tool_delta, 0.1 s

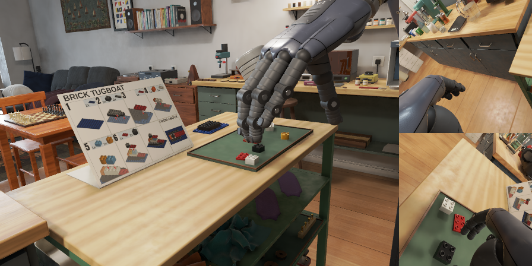R 180 320 1041, 0 100 0, -71 0 -70, 51, tips 15 14 124, 23 80 125, 6 80 125, -10 41 66, -22 39 59. L 106 100 362, 0 100 0, 97 0 26, 96, tips 15 12 123, 21 -106 124, 4 -106 125, -13 -107 122, -28 -104 102. Base. Camera 396, -2 29 96, 100 6 0

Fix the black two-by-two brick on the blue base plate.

R507503502500500499500t500500500i500500500m500499499r500500500l500500500 L500500500
